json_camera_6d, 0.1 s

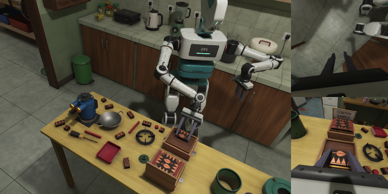R 231 240 1242, -43 90 -11, -86 -37 35, 65. L 681 6 1465, 8 73 68, -32 -63 71, 36. Base. Camera 1056, 7 -76 -65
{"right": {"position": [0.231, 0.240, 1.242], "rotation": [-0.270, -0.240, -0.933, -0.862, -0.370, 0.345], "gripper": 0.065}, "left": {"position": [0.681, 0.006, 1.465], "rotation": [-0.944, 0.276, -0.181, -0.319, -0.626, 0.711], "gripper": 0.036}, "base": [0.000, 0.000, 0.000]}

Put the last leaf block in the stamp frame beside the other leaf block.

{"right": {"position": [0.230, 0.229, 1.234], "rotation": [-0.270, -0.239, -0.933, -0.863, -0.370, 0.345], "gripper": 0.073}, "left": {"position": [0.681, 0.006, 1.465], "rotation": [-0.944, 0.276, -0.181, -0.320, -0.626, 0.711], "gripper": 0.036}, "base": [0.000, 0.000, 0.000]}
